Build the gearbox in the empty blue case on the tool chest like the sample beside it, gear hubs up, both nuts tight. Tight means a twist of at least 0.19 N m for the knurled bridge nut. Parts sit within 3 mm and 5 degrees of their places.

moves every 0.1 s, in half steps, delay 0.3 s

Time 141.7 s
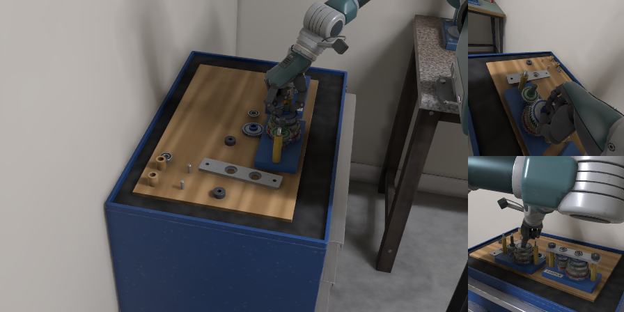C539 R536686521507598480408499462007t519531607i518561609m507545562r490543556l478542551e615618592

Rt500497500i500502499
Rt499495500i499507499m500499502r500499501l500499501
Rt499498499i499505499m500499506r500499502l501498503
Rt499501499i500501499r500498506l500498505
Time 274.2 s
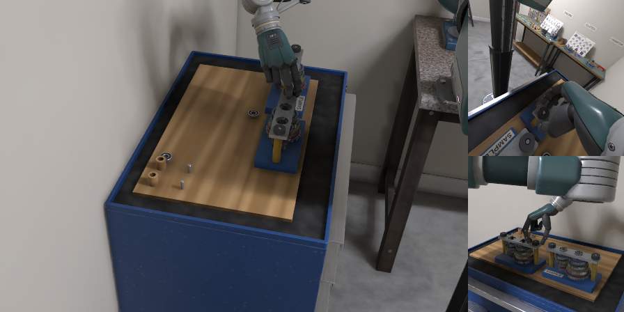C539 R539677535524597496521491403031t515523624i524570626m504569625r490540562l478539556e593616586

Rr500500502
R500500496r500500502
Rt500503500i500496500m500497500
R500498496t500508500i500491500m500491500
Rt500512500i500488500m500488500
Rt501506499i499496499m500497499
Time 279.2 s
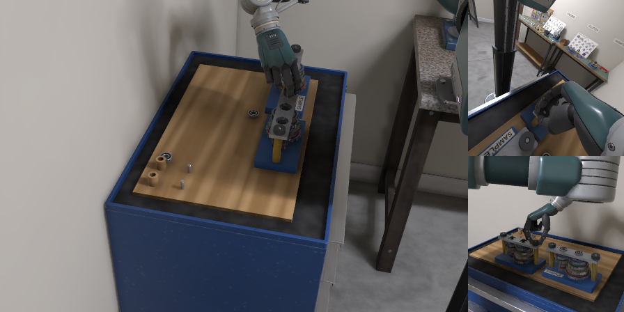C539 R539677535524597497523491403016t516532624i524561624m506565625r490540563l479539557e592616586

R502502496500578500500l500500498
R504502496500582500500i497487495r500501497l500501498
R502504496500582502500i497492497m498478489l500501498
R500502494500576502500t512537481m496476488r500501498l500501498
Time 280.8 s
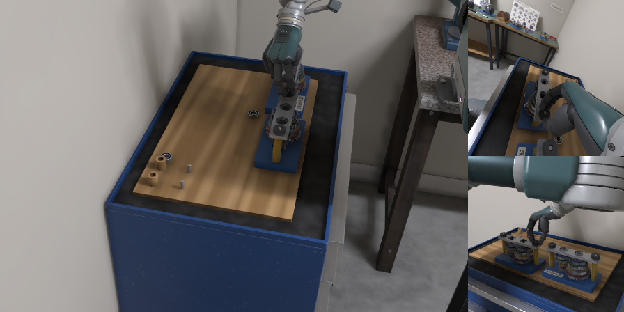C539 R539677535517597481456491411016t504530623i525554622m506568626r491542556l478542551e614614592

R500500496500430500500t511493502i500515503m501500500r500499506l500499503e427504477
R502498496500444500500t509496502i499510502m501497500r500499504l501499506
R504496498502462500500t505499501i499502501l501499504
R504498498502482500500r500501504l501499504
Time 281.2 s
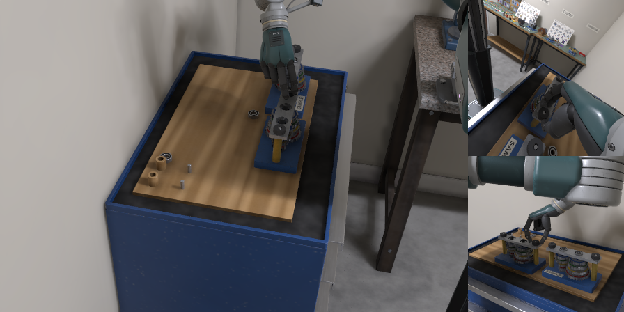C539 R538677535522597489493491401025t505527622i525562623m505573626r490541558l478541552e601616589

Rt501501500l500500502
Rr500501503l500500502
Rr500500502
hold
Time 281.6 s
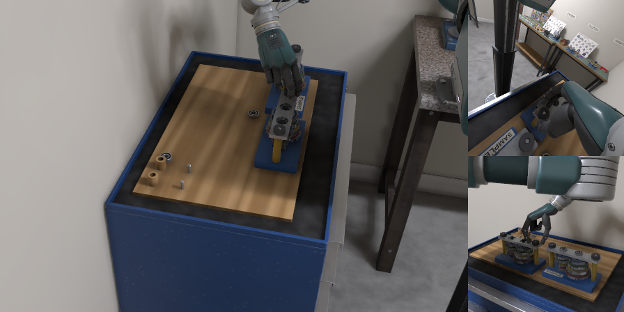C539 R539677535524597497523491403031t514524624i524570625m506570626r491540563l479539558e592616586

R500500496
R500500496t500502500i500497500m500497500
Rt500508500i500492500m500491500
Rt500511500i500488500m500488500
Rt500511500i500494500m500494500
Rt500501500i500499500m500497499
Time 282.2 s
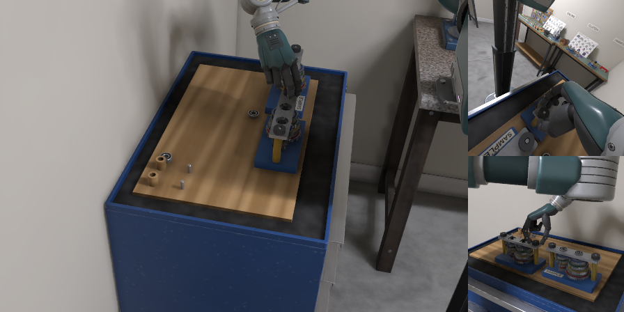C539 R538677535524597497522491403028t515525624i524568625m506568626r491540566l479539560e592616586

Rt502517494i498493497m499490495r500500499l500500499
Rt504531486i497485494m499482491r500500497l500500497
Rt505542478i496479491m499477488l501500497
Rt505540479r499500497
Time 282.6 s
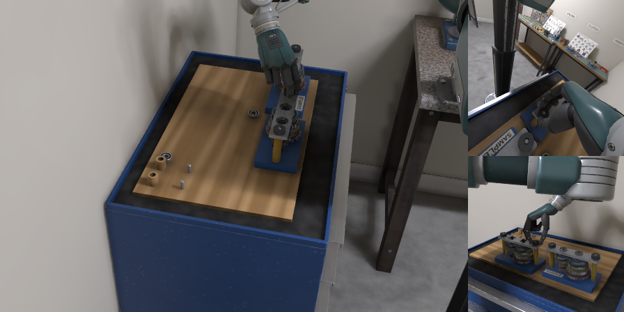C539 R538677535524597497522491403020t515529626i524562626m506564627r491540566l479539560e592616586

Rt505540480m498476488r499500497l501501498
R500502498500504500500t504537482i498482493m494478489l501500498
R500502498500530500500t505541479i498480492m496476488r500500497l500500498
R500502498500560502500t506540479r500501497l500500498
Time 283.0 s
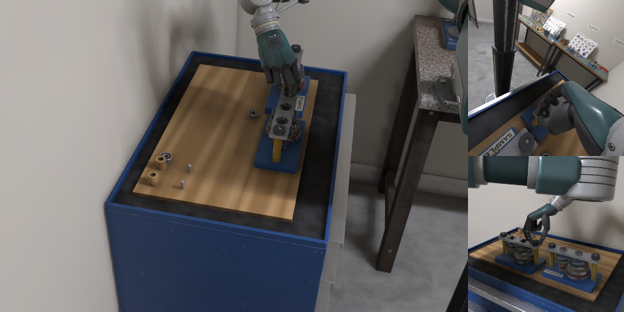C539 R539677535524597497522491403017t515530624i522561625m511564626r490540563l479539557e592616586

R504502498500576502500m502478489l500500498
R504504498500582502500i496482492r500501497l500501498e585488524
R504506498500582500500t510541479i497487494m497475486l500501498
R500506496500576500500t514540480i497486494m506480489r500501498
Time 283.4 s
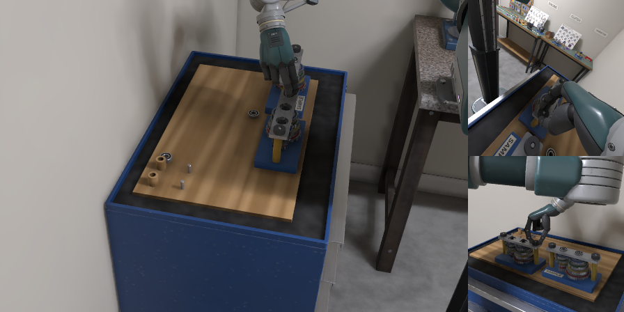C539 R538676535522597490495491401015t512530624i524557624m510564626r490541559l479540554e598616588

R498506496502550502500t516538480m506477488l500501499
R496504496t518537481m502473486r500501499l500501499
hold
R496504494500502500500t520537481m500472485r500501499
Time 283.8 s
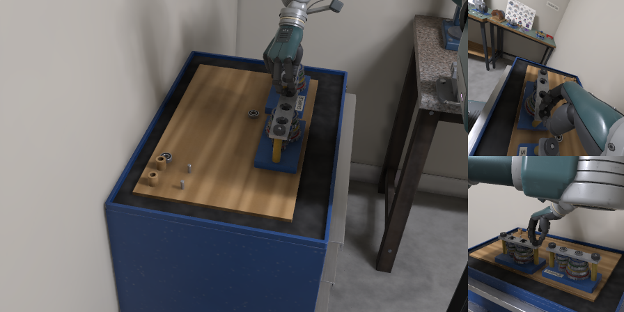C539 R539676535515597479446490417010t504534622i524554623m503565626r490542557l478541552e615613592

hold
Rt522536481i496490495m499474486
R496504494502498500500t517528489i497492496m500480491
R496504494502490500500t506510498i499497499m500493498
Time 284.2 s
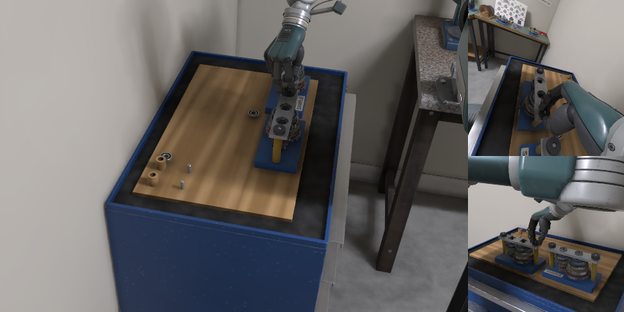C539 R539676535514597478442490419010t504534622i525553623m506566626r490543556l478542551e618613593

R496502494502480500500t499500500i500501500m499500500
R496502494502472502500t499499500m499501500
R498502494500464502500t499499499i500503500m500502500
R498502496500448500500t500500499i500504500m500503500
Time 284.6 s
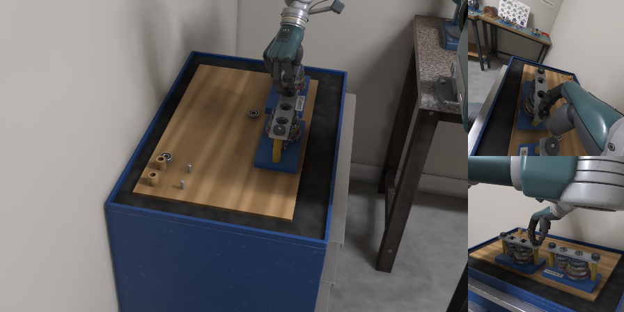C539 R539676535515597479446491416012t505533623i526554623m506566627r490543556l478542551e617613592

R498502496502434500500t502496500i501509501m500505500r500499502l500499501e427508483
R500502496502428500500t507493501i500514502m501505499
R502500496502432500500t510493502i500516503m501501499r500498506l501498505
R504498496500446498500t508497501i497515502r500499504l501499503
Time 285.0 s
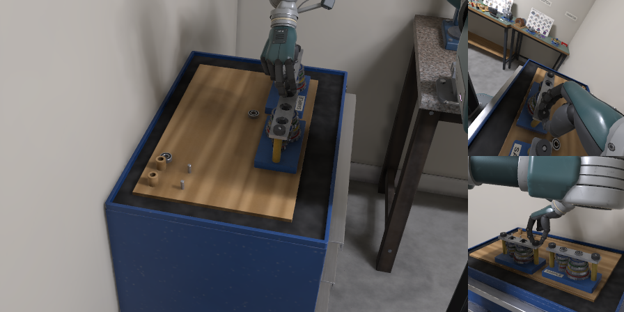C539 R538677535520597485474490404017t504530622i525556623m505568627r490543556l478542551e609615591

R504496496500462498500i498504501l501498504e461496485
R504498496500480500500i499498500r500500502l501499503
Rm500499500
Ri500497500r500500502
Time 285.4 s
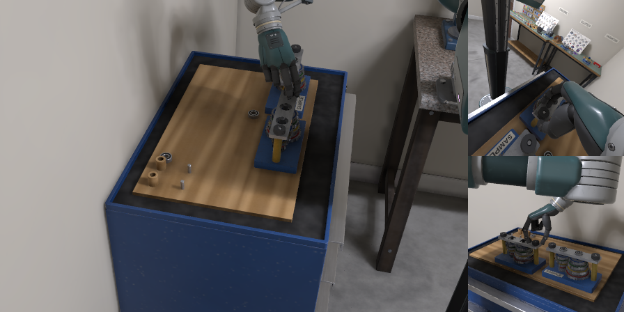C539 R538677535524597495517491402034t514523624i524573625m506571626r490541561l478540555e595616587

Rt501500501r500500502l500500502
hold
Rr500500502
R500500498
R498500496r500500502
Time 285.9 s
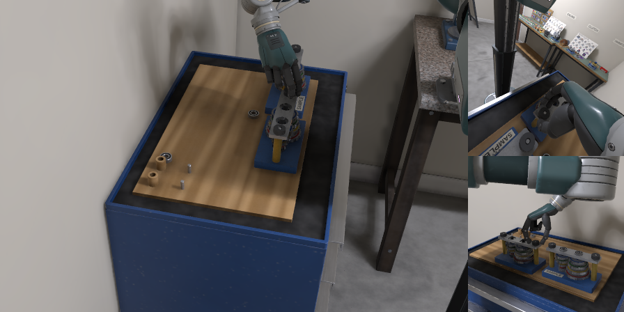C539 R539677535524597496523491403031t515524624i524569626m506570626r490541564l479538558e592615586

Rt500506500i500494500m500494500r500499501
Rt500512500i500488500m500488500
Rt500507499i500497500m500497499
Rt502520494i499492497m500492496r500500498l500501498
Rt504534484i497486493m499485491r500500497l501500497
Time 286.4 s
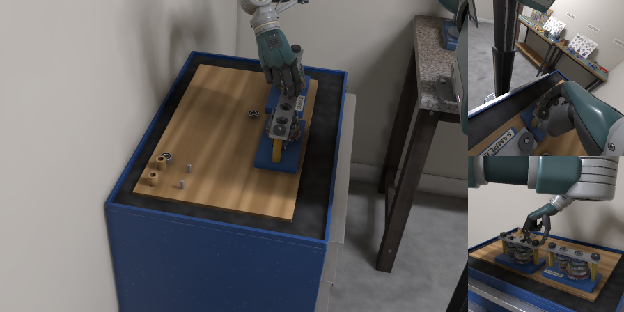C539 R538677535524597496522491403029t515525625i524568626m506569626r490541566l479539559e592616586

Rt505541479i497481492m499480490
R502498496t505539480r500500497l501501497
Rt505539480i497481493m499479490r500500497l501501497
R502500496502516500500t504539480
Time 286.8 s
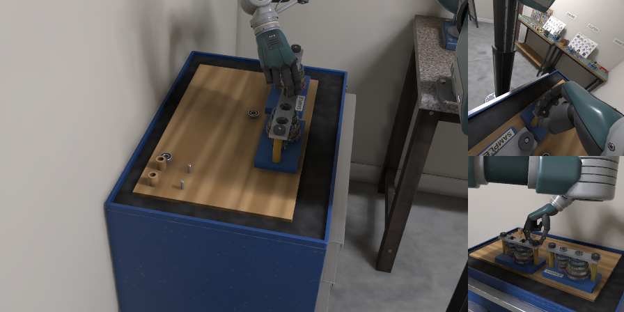C539 R538677535524597496522491403019t515530625i524563625m506565625r490540565l479539558e592616586

R504500496500546500500r500500497l500500498
R504500498500570502500
R502502498500580502500
R500502496500582500500t511539479i496485493m498476488r499501498l500501498
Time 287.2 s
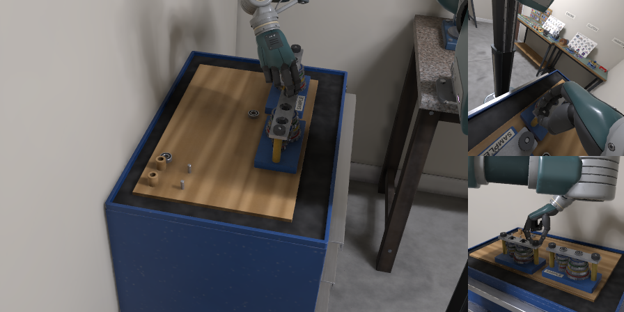C539 R538677535524597496522491403016t516532624i525562625m507564625r491540561l479540554e593616586

R500504496500580500500i497489495m497475487
R498504498500564502500t518539480
R494502498500534504500t520539480i497492497m492474486r500501499l500501499
R492502497500512502500t522538480m492472485
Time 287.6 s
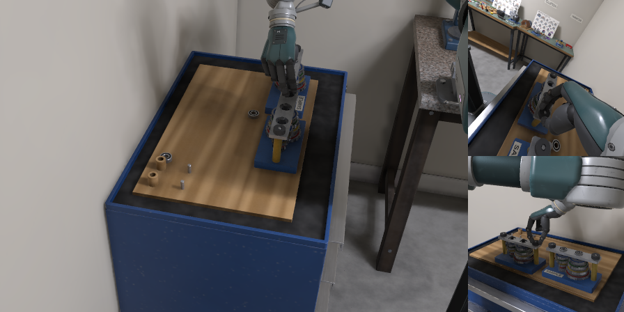C539 R539677535520597486474491404013t507533623i524556623m508566626r491540559l479540553e609615591

Rt524538480i497494498r500501499
hold
R490502497500494502500t514521493i499497498m497484493e490496499
R490502497502482502500t499500500i501500500m502499500
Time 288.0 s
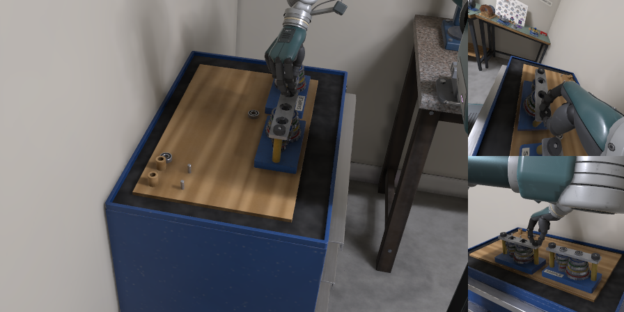C539 R540677535514597479443491419011t503534622i524553622m512567626r490541557l478541551e618614593

R490502497502480502500t499500500i501501500m502501500
Rt499500499i500502500m502502500
Rt499501499m501503500
R496502498500500500500t499500499i500504501m501503500
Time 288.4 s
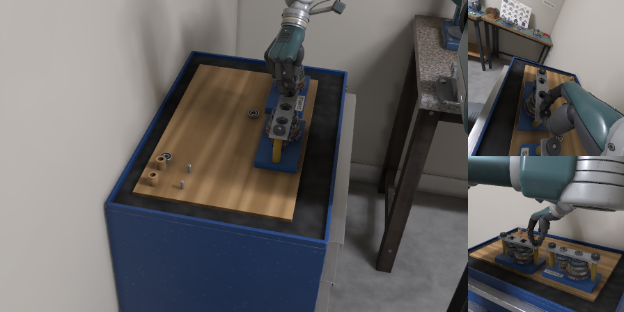C539 R540677535515597480448490415013t504532623i524554622m510567626r490542557l478541551e616613592

Rt505493500i501513502m499507499r500500503l500499503
Rt510492501i502518503m497504499r500499504
Rt512493501i501521503m496501499l501498506
R502500498502498500500t507498502i499508502m496498500r500499506l500499504
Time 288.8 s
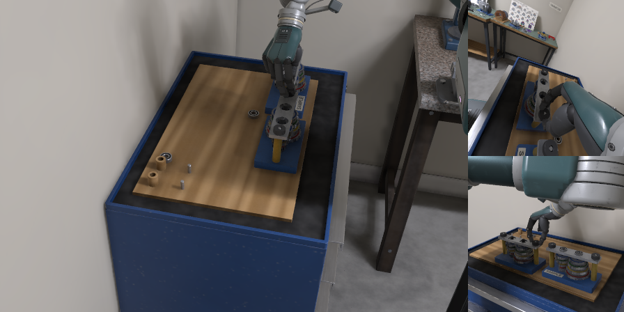C539 R539677534516597480452490413018t503529623i524555622m511569626r490542557l478541551e614614592

R504496498502486500500i498500501l500500503
R504496498500470500500i499496500r500500504l500500502
R500498498500450500500t501501500m500499500r500500502
R500498498502434500500t501502500l501499502
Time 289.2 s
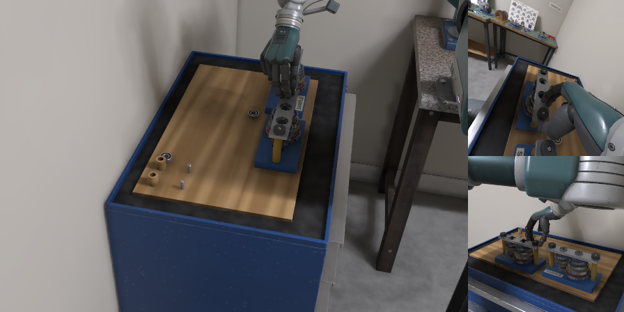C539 R538677534516597481453491412038t514521624i525575625m508573625r490540561l479539556e613614592

R500498496502430500500t501506499i499497500m500497499e425506479
R502498496500436500500t500502500i500498500m500498500r500500501
R502498496500450500500t500506499i500497500m500496499r500500499
R504500498502466498500t500498500i501500500m500500501r500500501
